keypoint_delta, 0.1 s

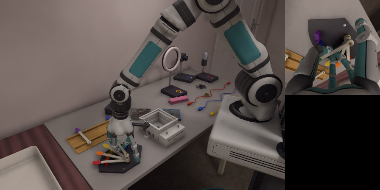R -88 567 635, -5 100 -2, -87 -6 -49, 7, tips 0 -12 145, 90 -29 145, 7 9 146, -7 9 146, -89 -29 145. Base. Camera 611, 0 46 89, 100 0 0

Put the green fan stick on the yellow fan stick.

R511505506472499485485496493t500512493i500500500m495490494r505491494l499500500 B500500500
